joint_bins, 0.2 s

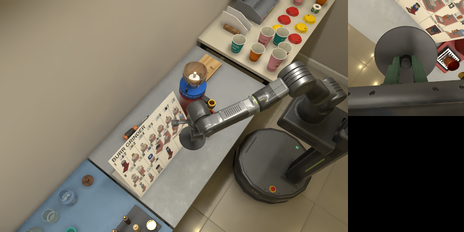R joints -61 56 44 0 80 13, 448 558 318, 1 0 -100, 74 -67 0, 21. Torso joints 532. Base. Camera 235 1036 1450, 27 -39 -88, -79 -61 3

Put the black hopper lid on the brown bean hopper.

140 116 130 129 139 125 0 128 128 128 128
